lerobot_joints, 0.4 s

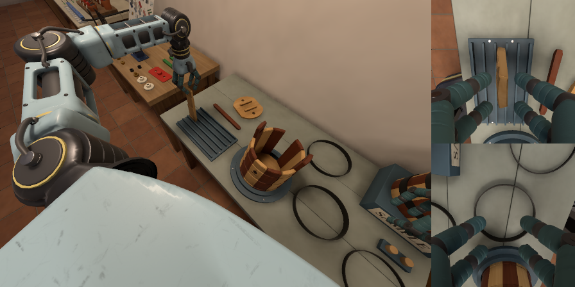R joints 89 87 -84 125 94 -95 -133, 370 -338 242, 0 0 -100, -99 13 0, 35, tips 19 -26 131, 19 26 131, -19 26 131, -19 -26 131. L joints 101 69 -103 88 -86 88 2, 494 410 220, 0 0 -100, 96 -29 0, 23, tips 19 19 131, 19 -20 131, -19 -20 131, -19 21 131. Torso joints 704. Base. Head 32 59. Camera 111 35 628, 43 27 -86, 52 -85 0
{"right_j1.pos": 89.5, "right_j2.pos": 86.5, "right_j3.pos": -83.5, "right_j4.pos": 125.5, "right_j5.pos": 93.6, "right_j6.pos": -94.8, "right_j7.pos": -133.2, "right_grip.pos": 32, "right_thumb_x.pos": 18.6, "right_thumb_y.pos": -25.6, "right_thumb_z.pos": 131.1, "right_index_x.pos": 18.6, "right_index_y.pos": 25.7, "right_index_z.pos": 131.1, "right_middle_x.pos": -18.6, "right_middle_y.pos": 25.8, "right_middle_z.pos": 131.1, "right_ring_x.pos": -18.6, "right_ring_y.pos": -25.8, "right_ring_z.pos": 131.2, "left_j1.pos": 101.1, "left_j2.pos": 68.6, "left_j3.pos": -102.6, "left_j4.pos": 87.9, "left_j5.pos": -86.0, "left_j6.pos": 87.7, "left_j7.pos": 1.7, "left_grip.pos": 21, "left_thumb_x.pos": 18.9, "left_thumb_y.pos": 19.5, "left_thumb_z.pos": 131.3, "left_index_x.pos": 18.6, "left_index_y.pos": -19.8, "left_index_z.pos": 131.0, "left_middle_x.pos": -18.6, "left_middle_y.pos": -19.7, "left_middle_z.pos": 130.7, "left_ring_x.pos": -18.6, "left_ring_y.pos": 20.5, "left_ring_z.pos": 131.5, "t1.pos": 704.5, "forward.pos": 0.0, "left.pos": 0.0, "turn_left.pos": 0.0, "pan.pos": 31.6, "tilt.pos": 59.3}

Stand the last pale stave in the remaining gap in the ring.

{"right_j1.pos": 89.5, "right_j2.pos": 86.5, "right_j3.pos": -83.5, "right_j4.pos": 125.5, "right_j5.pos": 93.6, "right_j6.pos": -94.8, "right_j7.pos": -133.2, "right_grip.pos": 32, "right_thumb_x.pos": 18.6, "right_thumb_y.pos": -25.8, "right_thumb_z.pos": 131.1, "right_index_x.pos": 18.6, "right_index_y.pos": 26.1, "right_index_z.pos": 131.2, "right_middle_x.pos": -18.6, "right_middle_y.pos": 26.1, "right_middle_z.pos": 131.2, "right_ring_x.pos": -18.6, "right_ring_y.pos": -26.2, "right_ring_z.pos": 131.2, "left_j1.pos": 99.5, "left_j2.pos": 68.5, "left_j3.pos": -103.1, "left_j4.pos": 87.9, "left_j5.pos": -86.5, "left_j6.pos": 85.9, "left_j7.pos": 1.8, "left_grip.pos": 6, "left_thumb_x.pos": 18.9, "left_thumb_y.pos": 10.9, "left_thumb_z.pos": 131.4, "left_index_x.pos": 18.6, "left_index_y.pos": -12.1, "left_index_z.pos": 131.1, "left_middle_x.pos": -18.6, "left_middle_y.pos": -11.1, "left_middle_z.pos": 130.8, "left_ring_x.pos": -18.6, "left_ring_y.pos": 14.3, "left_ring_z.pos": 131.4, "t1.pos": 704.5, "forward.pos": 0.0, "left.pos": 0.1, "turn_left.pos": 0.0, "pan.pos": 31.6, "tilt.pos": 59.3}
